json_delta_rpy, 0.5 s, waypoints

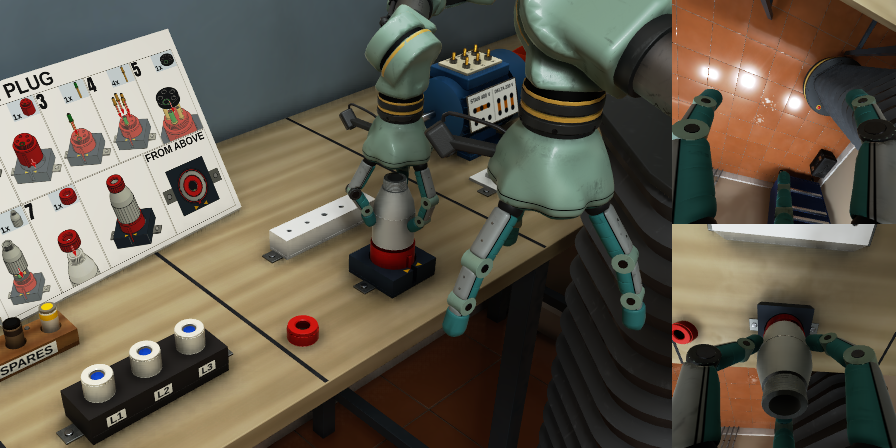R 446 -140 101, -1 0 -100, -97 -23 0, 52, tips 0 -35 146, 30 18 146, -28 16 146. L 402 316 306, 0 0 -100, 0 -100 0, 142, tips 0 82 147, 71 -41 147, -71 -41 147. Camera 613 891 729, -7 -85 -53, -100 7 2

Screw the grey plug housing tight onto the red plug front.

{"right": {"position": {"x": -0.2, "y": -0.1, "z": -0.6}, "rotation": {"roll": -0.4, "pitch": -0.3, "yaw": -77.5}, "grip": 0.26, "thumb": {"thumb_x": 0.0, "thumb_y": 21.0, "thumb_z": -8.0}, "index": {"index_x": -31.0, "index_y": -16.0, "index_z": -15.0}, "middle": {"middle_x": 29.0, "middle_y": -14.0, "middle_z": -14.0}}, "left": {"position": {"x": -0.1, "y": -0.1, "z": -0.3}}}
